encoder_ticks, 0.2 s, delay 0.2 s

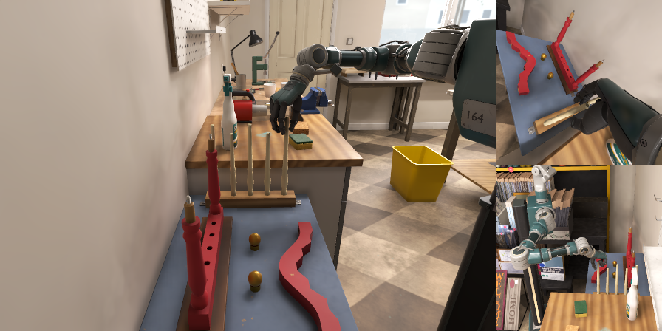R joints 101 119 -100 126 99 -55 -23, 333 -395 1039, 5 2 -100, 90 44 6, 31, tips 15 24 124, 24 69 126, 6 70 125, -10 40 66, -21 39 60. Torso joints 746. Base. Camera 653 389 1295, -23 -88 -41, -97 25 -1
3202,3402,909,3479,3179,1419,1785,31,15,24,124,24,69,126,6,70,125,-10,40,66,-21,39,60,746,0,0,2048

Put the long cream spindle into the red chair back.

3203,3404,909,3481,3178,1419,1785,21,15,29,124,24,62,125,6,65,125,-10,40,66,-22,39,59,746,0,0,2048
